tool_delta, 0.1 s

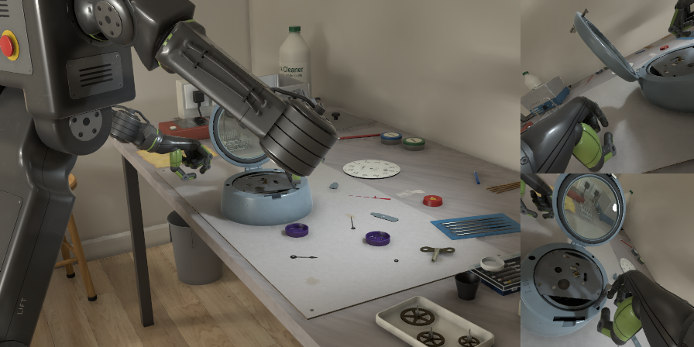R 65 472 1305, 5 100 8, 21 -9 97, 8, tips 17 31 107, 18 64 108, 6 43 74, -10 40 66, -22 39 60. L -171 528 1507, 37 93 -1, -79 31 -53, 3, tips 17 -34 107, 18 -60 107, 6 -43 74, -10 -40 66, -21 -39 59. Base. Camera 554, -1 33 94, 100 4 0

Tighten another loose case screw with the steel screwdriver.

R504497496495487500503t500498500i500502500m500500500r500500500l501500499 L500500500500500500501t500500500i500500500m500500499r500500500l500500500 B500500500
